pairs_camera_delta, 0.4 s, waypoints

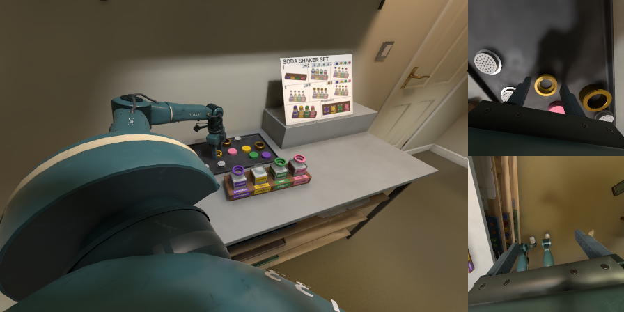R 522 158 167, 0 77 64, 59 52 -62, 110. L -81 -18 772, 1 77 64, 30 -61 73, 58. Base. Head 54 40. Camera 509, 0 -77 -64

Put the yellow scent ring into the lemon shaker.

R: position x=+0 y=+0 z=+0 | L: position x=+0 y=+0 z=+0 rotation rx=+0.0 ry=+0.4 rz=-0.4 grip=-28 | head pan=-0.1 tilt=+0.0
